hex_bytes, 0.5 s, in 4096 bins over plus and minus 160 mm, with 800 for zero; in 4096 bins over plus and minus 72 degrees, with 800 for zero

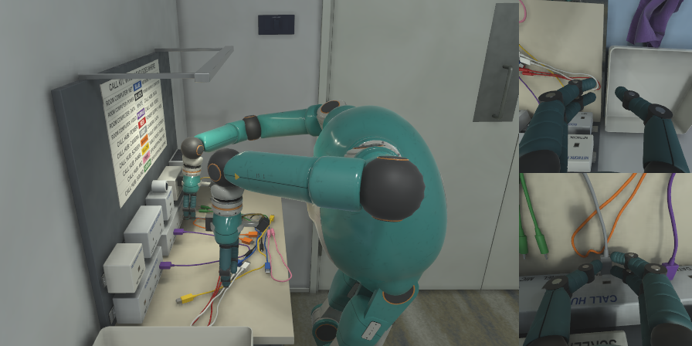R -240 635 1194, -8 100 -4, 0 -4 -100, 10, tips 0 -13 144, 12 15 146, -12 14 146. L -73 501 681, -4 100 0, -2 0 -100, 27, tips 0 23 146, 12 -21 147, -12 -21 147. Base. Camera 682, 0 38 93, 100 1 0

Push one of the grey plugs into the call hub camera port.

7687F57FD7FA8037AEFFF800800800800800800800800800800800800800800800C8E800800800800800800800800800800800800
